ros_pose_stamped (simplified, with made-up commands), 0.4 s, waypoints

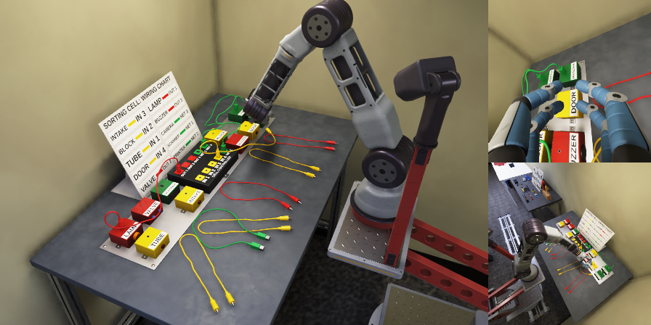R 820 -254 130, 31 -77 -56, -89 -3 -45, 19, tips 18 -17 147, 18 17 146, -18 18 147, -18 -17 147. Base. Camera 270 1028 930, 35 -72 -60, -91 -42 -2
pose: {position: {x: 0.8195, y: -0.2540, z: 0.1304}, orientation: {x: 0.562, y: -0.680, z: 0.449, w: 0.143}}
gripper: {position: 0.0189}
thumb: {thumb_x: 0.0184, thumb_y: -0.0175, thumb_z: 0.1468}
index: {index_x: 0.0184, index_y: 0.0174, index_z: 0.1464}
middle: {middle_x: -0.0184, middle_y: 0.0177, middle_z: 0.1467}
ring: {ring_x: -0.0184, ring_y: -0.0175, ring_z: 0.1466}
base: {forward: 0.0000, left: 0.0000, turn_left: 0.000}

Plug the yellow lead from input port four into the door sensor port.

pose: {position: {x: 0.8136, y: -0.2925, z: 0.1120}, orientation: {x: 0.688, y: -0.511, z: 0.484, w: 0.178}}
gripper: {position: 0.0188}
thumb: {thumb_x: 0.0184, thumb_y: -0.0167, thumb_z: 0.1463}
middle: {middle_x: -0.0184, middle_y: 0.0175, middle_z: 0.1470}
ring: {ring_x: -0.0184, ring_y: -0.0173, ring_z: 0.1470}
base: {forward: 0.0000, left: 0.0001, turn_left: 0.000}
